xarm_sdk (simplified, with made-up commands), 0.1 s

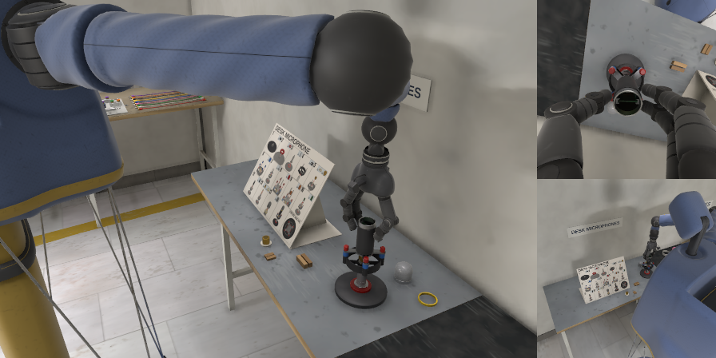R 640 -504 207, 0 2 -100, -5 100 2, 47, tips 0 -36 177, 15 34 178, -15 34 178. Base. Camera -54 -1106 797, 49 74 -45, 82 -57 -3
arm.set_servo_cartesian([640.2, -503.9, 207.4, 178.7, -0.2, -177.0])
arm.set_gripper_position(261)
arm.move_thumb(0.0, -35.7, 176.8)
arm.move_index(15.2, 33.6, 178.3)
arm.move_middle(-15.2, 33.6, 177.9)
base.move(0.0, 0.0, 0.0)

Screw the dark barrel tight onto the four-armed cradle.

arm.set_servo_cartesian([640.7, -502.9, 206.7, 178.6, -0.2, -152.0])
arm.move_thumb(0.0, -35.0, 176.7)
arm.move_index(15.2, 33.8, 178.2)
arm.move_middle(-15.2, 33.7, 177.9)
